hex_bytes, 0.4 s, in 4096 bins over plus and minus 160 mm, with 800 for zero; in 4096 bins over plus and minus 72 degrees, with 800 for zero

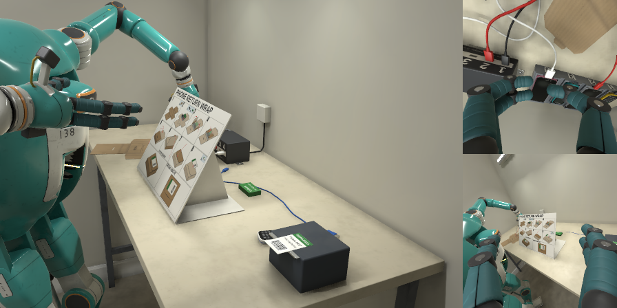R -221 136 672, 40 9 91, 87 27 -41, 126, tips 0 -75 146, 12 74 147, -12 74 147. L -126 385 1507, 24 95 20, -63 0 77, 19, tips 0 19 129, 12 -17 131, -12 -18 131. Base. Camera 497, 0 32 95, 100 -1 0

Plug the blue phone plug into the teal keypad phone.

80080080080080080000080080080080080080080080080096F2B17C77C2850716D8C800800800800800800800800800800800800
